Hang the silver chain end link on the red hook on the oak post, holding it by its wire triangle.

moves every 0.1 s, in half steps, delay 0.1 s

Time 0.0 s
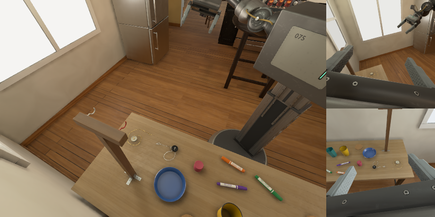C551 R532569409457550425410480538110e575553519 L596546301425507565562539568110e669595232

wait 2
R496498496496500502500
R489496491492500503500
R479494486485500505500
R470492481479502506500
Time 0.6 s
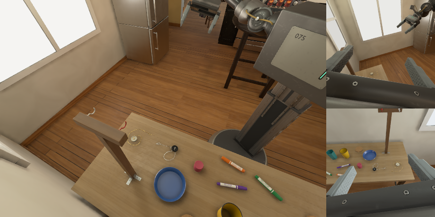C551 R530569407456545422410480539110e573557519 L596546301425507565562539568110e669595232

R462490476475502508500e474548498
R456488474469506507500
R448488475465510509500
R440490478461514508500
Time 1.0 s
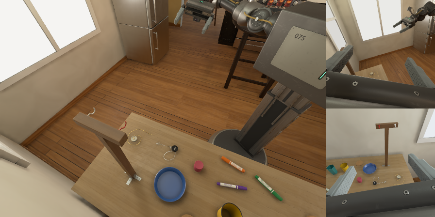C551 R521566402451525417413485547110e567568518 L596546301425507565562539568110e669595232

R429498485459520506500e456606478
R423508491456526502500e459618470
R418522496456532496500e461620462
R415542504459538490500e468626453
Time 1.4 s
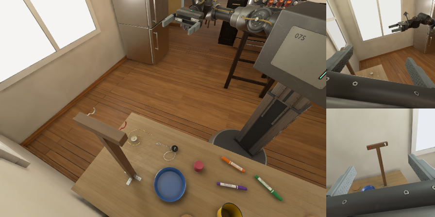C551 R506568400437501423423500563110e559590512 L596546301425507565562539568110e669594232

R417564510463544484500e473634443
R424592513468548475500e482634434
R435622512473550465500e491634425
R453648508480550458500e502632416
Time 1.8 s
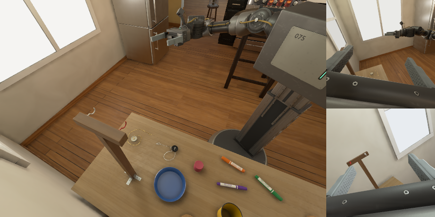C551 R490586402415499447449528581110e555617499 L596546301425507565562539568110e669594232

R474670500491546451500e511630407
R495674485501540450500e518620399
R507666471513530453500e522608392
R512644459526516458500e521594387
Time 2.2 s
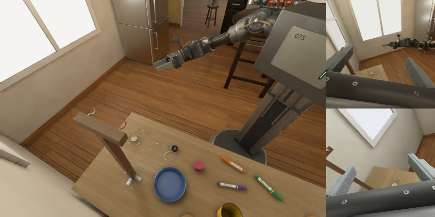C551 R487620399408529472485539591110e558641480 L596546301425507565562539568110e669595232

R507614450533504467500
R510600439537492471500
R516590433535486473500
R525582430533482473500
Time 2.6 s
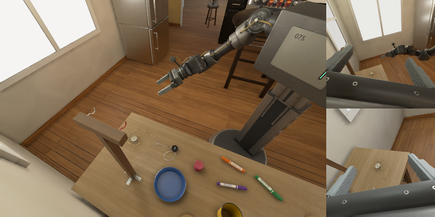C551 R490642388418553480488518598110e563654457 L596546301425507565562539568110e669595232

R529568432530480477500e526536394
R533562431528478477500e528528398
R534550437524480480500e524518414
R536544441520480482500
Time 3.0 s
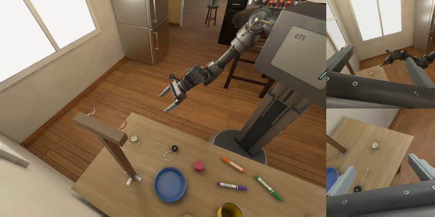C551 R496655374430569482476501597110e568660437 L596546301425507565562539568110e669594232

R533534449515482485500
R528526458513484487500
R521518468511486491500
R516512477507490495500
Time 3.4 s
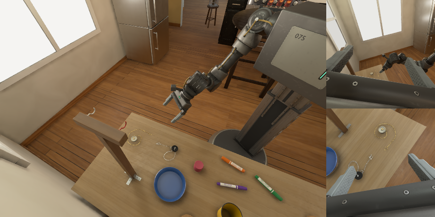C551 R502661364439577482463493593110e572662427 L596546301425507565562539568110e669594232

R509506489
R502502496500498498500
hold
R500500500
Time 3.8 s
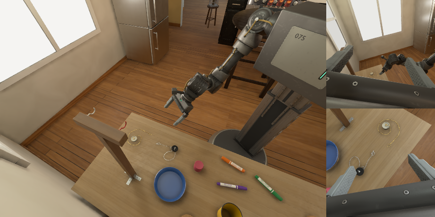C551 R503662363440578481462493592110e573662425 L596546301425507565562539568110e669595232

hold
hold
R500504502e500506498 L500504500
R500516502e500518498 L500516500e500518500
R500534500e500532498 L500532500e500532500
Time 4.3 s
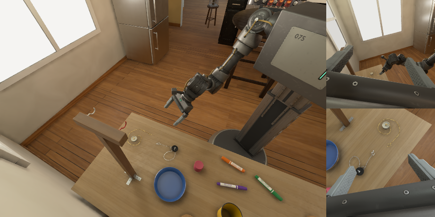C551 R503663364440578481462493592110e573663425 L596547301425507565562539568110e669596232

R500548498e500542504 L500546500e502546500
R500556500e499546510 L500556500e506556501
R500550500e499544506 L500552500e504552500
R500542502e500542500 L500544502e500544500
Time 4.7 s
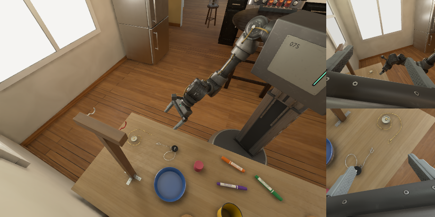C551 R503674363441578481462493592110e573672426 L596558301425507565562539568110e670606232

R500542500e500542500 L500542502e500542500
R500542500e500544500 L500542500e500542500
R500544500e500544500 L500544500e500544500
R500542500e500544498 L500542500e498542500
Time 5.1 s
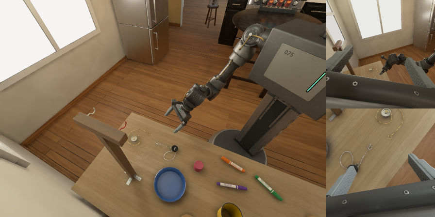C551 R503682363440578481462493592110e573681426 L596567301425507565562539568110e670615233

R500542500e500544498 L500540500e498542500
R500532502e501542490 L500532500e496534500
R500518502e501530490 L500520502e494520499
Re499514494
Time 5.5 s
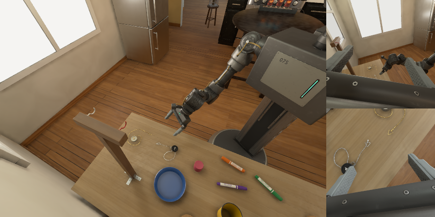C551 R503689364440578481462493592110e573689424 L596573301425507565562539568110e669622232

L502500500
hold
hold
hold
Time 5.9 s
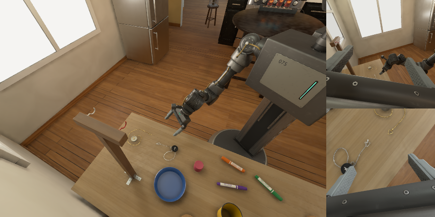C551 R503689364440578481462493592110e573690424 L596573301425507565562539568110e669622232

R496502496494508495460
R493504493487520491460
R485504487477536484460
R478506482470550479460
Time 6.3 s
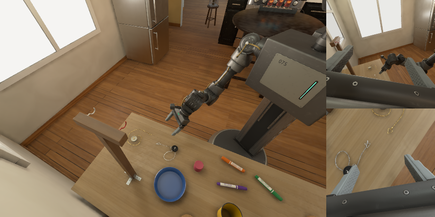C551 R501690362443580482474503597081e572688422 L596573301425507565562539568110e669622232

R474506479464560474460
R474506479462566474461
R476506480464568474500
R478508482466568475500
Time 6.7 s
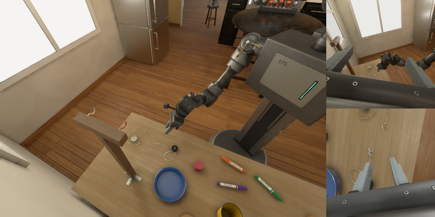C551 R496691358451586485522529593028e567684415 L596573301425507565562539568110e669622232

R479508484468570475500
R479508484470570475500
R480508482472570477500
R481508484472572477500
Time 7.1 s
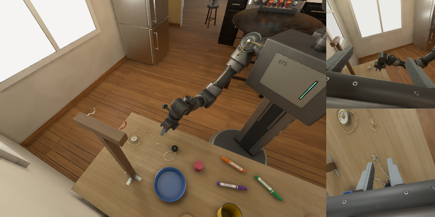C551 R492693354461591488568538562028e563679409 L596573301425507565562539568110e670622232

R483508486476574478500
R483508486478574478500
R485508487480574478500
R485510489480576478500
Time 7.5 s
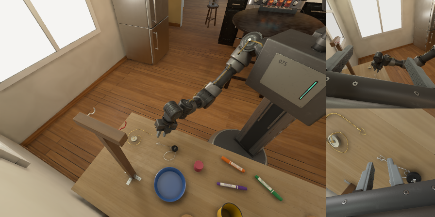C551 R488695351471595491595530512028e558673403 L596573301425507565562539568110e670622232

R487510491484578480500
R487510491486578481500
R489510491488578481500
R491510491490578481500
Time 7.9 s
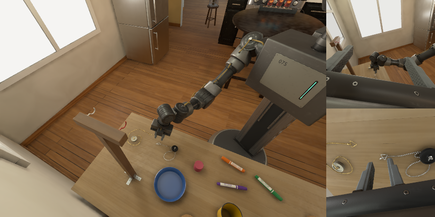C551 R486697349481598494589515457028e554665397 L596573301425507565562539568110e670622232

R493510493492578483500
R493510493494580483500
R492510495496580484500e484440458
R494510495498578484500
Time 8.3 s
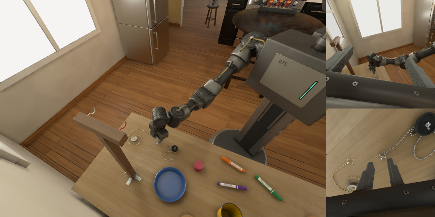C551 R484700348491600497552502415028e551655389 L596573301425507565562539568110e670622232

R496510496499570486500
R498508498501560488500
R498510500503540492500
R498510500502520496500
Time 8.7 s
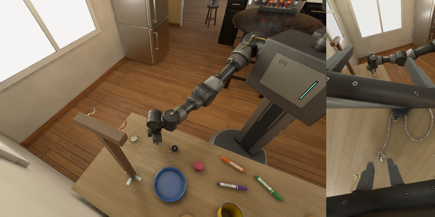C551 R483702347500600500512500401028e548643383 L596573301425507565562539568110e670622232

R498508498500506500500
hold
hold
R500500500500500500500
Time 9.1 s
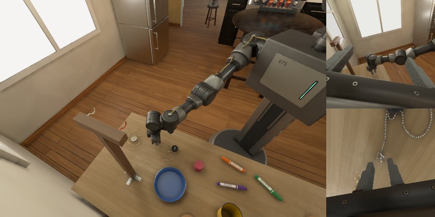C551 R483703347500600500509500400028e548642383 L596573301425507565562539568110e670622232

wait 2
R500502500
R500506500500496500500
R502510500500494500500
R502512502500494500500
R500512502500494500500
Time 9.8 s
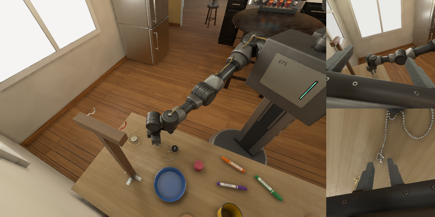C551 R483704347500600500512500401028e548642383 L596573301425507565562539568110e670622232

R500510500500494500500
R500510500
R500512500500498500500
R500512500
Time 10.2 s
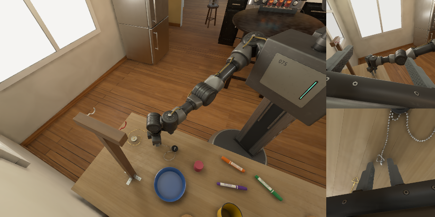C551 R483707347500600500515500401028e548642383 L596573301425507565562539568110e670622232

R500510500
R500510500
R500512500
R500512500
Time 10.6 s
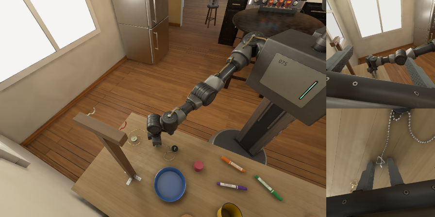C551 R483709347500600500515500401028e548642383 L596573301425507565562539568110e670622232

R500500500
hold
hold
hold
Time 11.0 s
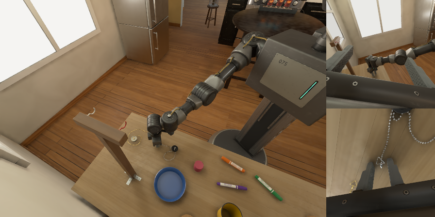C551 R483709347500600500515500401028e548642383 L596573301425507565562539568110e670622232

hold
hold
R500500502500500500497
R498502504500500500496
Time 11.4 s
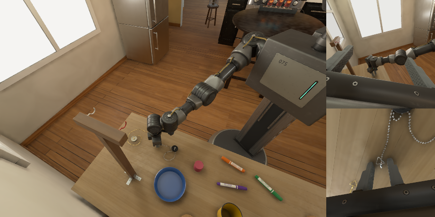C551 R484709347500600500515500401028e548642383 L596573301425507565562539568110e670622232

hold
R500502502500500500497
hold
R500502502500500500497
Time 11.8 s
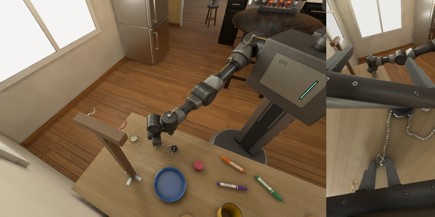C551 R483709347500600500515500401021e548643383 L596573301425507565562539568110e670622232

hold
R500502500500500500497
hold
R500502500500500500497
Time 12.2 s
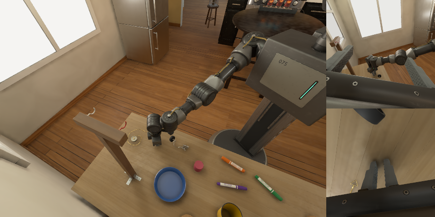C551 R483709347500600500515500401015e548643383 L596573301425507565562539568110e669622232

hold
R500502500500500500497
hold
R500502500500500500497
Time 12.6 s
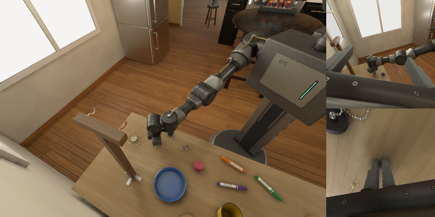C551 R483709347500600500515500401008e548643383 L596573301425507565562539568110e670622232

hold
hold
R500496500e500494500 L500494500e500494500
R500484500e500482500 L498482500e500482500
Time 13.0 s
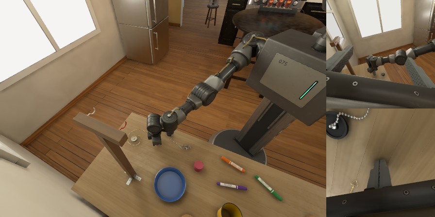C551 R483709347500600500515500401000e548643384 L596573301425507565562539568110e670622232

R500468498e500466500 L500466500e500468500
R500452500e500456500 L502454502e500456500
R502442500e500454500 L502444502e498446500
R500442500e500454500 L500444502e496444500
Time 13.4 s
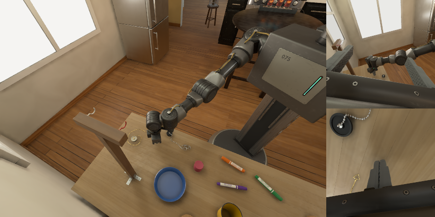C551 R483700347500600500515500401000e548635383 L596564301425507565562539568110e669613232

R500450500e500454500 L500450500e498450500
R500454502e500454500 L500454500e500454500
R500452500e500454500 L500452500e500452500
R500452500e500454500 L500452500e500452500
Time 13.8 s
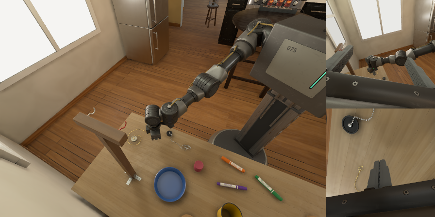C551 R483690347500600500515500401000e548625383 L596554301425507565562539568110e669603232

R500456500e500454500 L502456502e502458500
R500456502e500454500 L500456502e500456500
R500456500e500454498 L500456500e500456500
R500458500e500458498 L500458500e500458500
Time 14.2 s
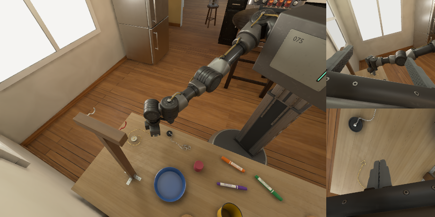C551 R483680347500600500515500401000e548616383 L596544301425507565562539568110e669593232

R502462500e500462500 L500462500e500462500
R500470500e500460500 L500470500e504470500
R500482500e500468500 L500482500e506482501
hold
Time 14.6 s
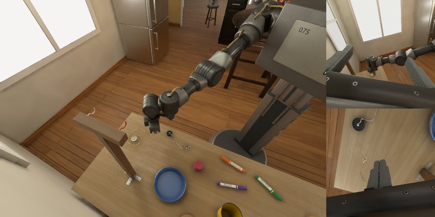C551 R483674347500600500515500401000e548608383 L596538301425507565562539568110e670587232

hold
hold
hold
hold
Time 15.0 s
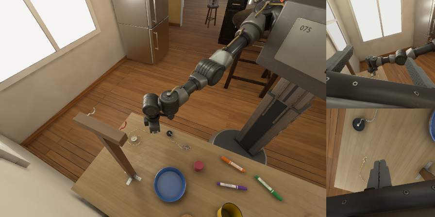C551 R483674347500600500515500401000e548608383 L596538301425507565562539568110e670587232

R516502502500506502540
R534508499498512504540
R561518494491526507540
R579522492487538509540
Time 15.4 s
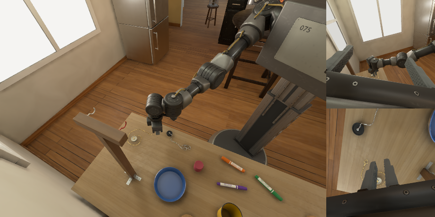C551 R489676347497600498506498400031e554618384 L596538301425507565562539568110e670587232

R591526489483546510534
R590524488481552510500e558594548
R587524490479554508500e557590560
R585524492477554506500e558582562
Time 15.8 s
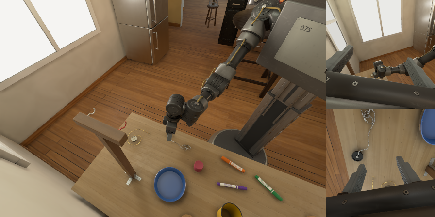C551 R507680345486598487472484405065e566638393 L596538301425507565562539568110e670587232

R587524490474554503500e563576556
R589524490474552503500e567568553
R587524492476544502500e566556546
R579520492480536500500e562544540
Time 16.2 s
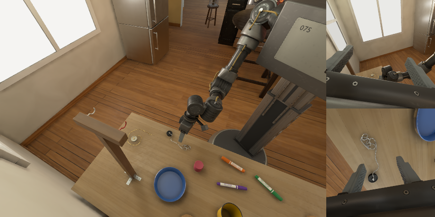C551 R525685343477594476443467425065e579652404 L596538301425507565562539568110e670587232

R559516494486524501500e547532531
R539510496492514501500e530520523
R518506500e515508511
Re506502505
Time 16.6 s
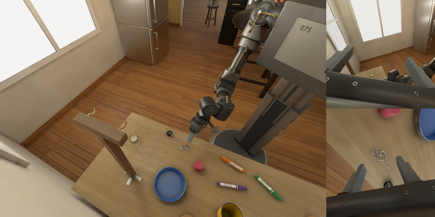C551 R534687342474593473434462435065e586657409 L596538301425507565562539568110e670587232

R500500500
hold
hold
R490506501503506492500
R480516504508514485500e486488481
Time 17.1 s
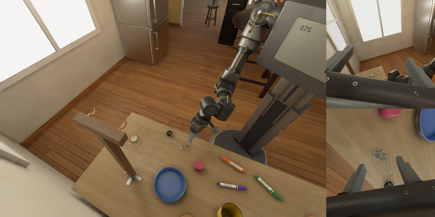C551 R533688342475593474433464436065e585656408 L596538301425507565562539568110e670587232

R463532505516524475500
R457550506523534468500
R461556504525538466500
R478556502525536470500
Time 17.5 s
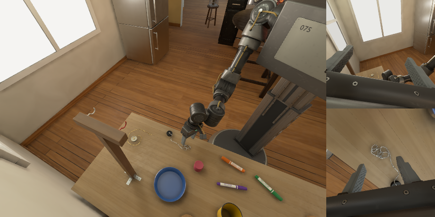C551 R526697343491599491415488448065e580648396 L596538301425507565562539568110e670587232

R490542501518524480500
R498528502507512491500
R500514502
hold
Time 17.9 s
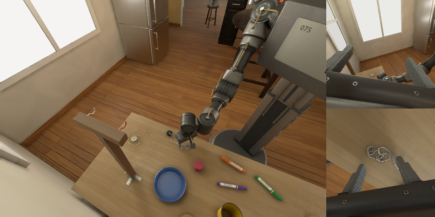C551 R524704343500600500409500458065e578642388 L596538301425507565562539568110e670587232

hold
L500500500
hold
R500500502e499506508
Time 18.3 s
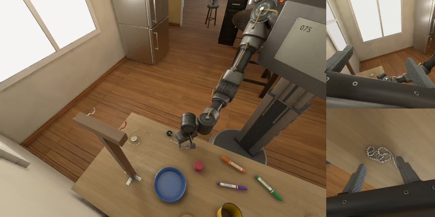C551 R524704343500600500409500458065e578642388 L596538301425507565562539568110e670587232

R500500502e500514520
Re501520528
Re503520530
R500500502500500500500e503518528
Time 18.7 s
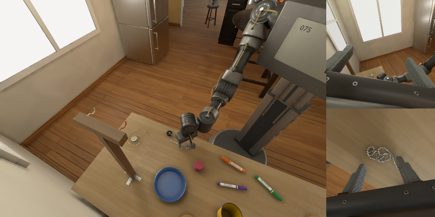C551 R524704343500600500409500458065e578645392 L596538301425507565562539568110e670587232

R500500500e504514524
Re504514520
hold
Re503510514
